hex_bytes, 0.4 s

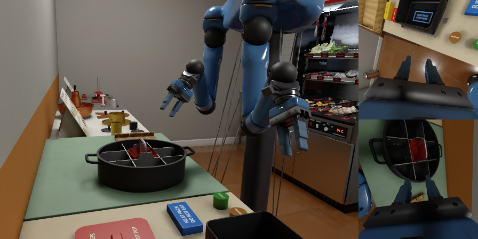R -36 200 1114, -47 75 -46, -72 -63 -28, 38. L 297 204 677, 0 79 -62, -45 55 70, 38. Base. Camera 1210, 1 21 98, 100 -4 0

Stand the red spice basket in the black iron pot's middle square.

done
